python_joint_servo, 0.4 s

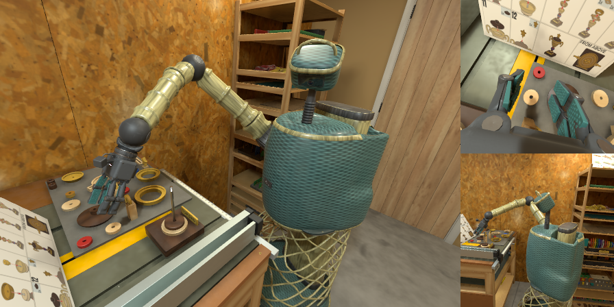R joints 134 18 51 100 -74 -40 45, 815 75 998, 48 27 -84, 48 -88 0, 59. Torso joints 475. Base. Camera 658 668 1401, -34 -84 -41, -93 36 4
arm.servo_j([2.345, 0.317, 0.896, 1.753, -1.295, -0.697, 0.792])
arm.gripper.move(0.059)
torso.move(0.475)
base.move(0.000, 0.000, 0.000)

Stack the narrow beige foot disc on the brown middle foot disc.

arm.servo_j([2.301, 0.317, 0.878, 1.768, -1.337, -0.651, 0.776])
